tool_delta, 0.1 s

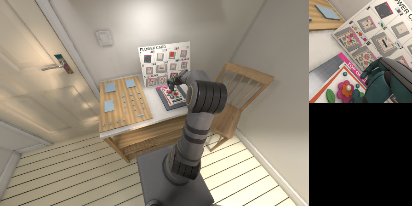R 115 521 584, -3 100 7, -35 -8 93, 16, tips 13 19 90, 14 59 92, 5 37 62. Base. Head -18 50. Camera 578, 0 77 64, 100 0 0

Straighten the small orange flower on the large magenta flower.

R500499506500500500499t501501500i500501500m500500500 B500500500 E501500
